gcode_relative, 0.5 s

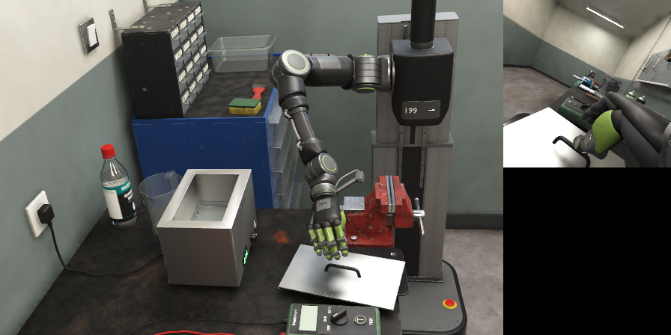R 611 -216 896, 42 28 -86, 91 -11 40, 34, tips 16 22 113, 24 70 114, 6 73 114, -11 73 112, -28 84 97. Camera 1613 -182 1668, -86 -19 -48, -16 98 -9

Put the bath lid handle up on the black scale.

G91 G1 X-5.0 Y-2.2 Z62.2 A0.0 B0.0 C0.0 S83.5
M100 (thumb) 0.0 -20.5 0.4
M100 (index) -0.3 21.0 -3.8
M100 (middle) 0.1 23.0 0.3
M100 (ring) 0.1 20.9 -0.7
M100 (little) -1.0 8.5 -4.9
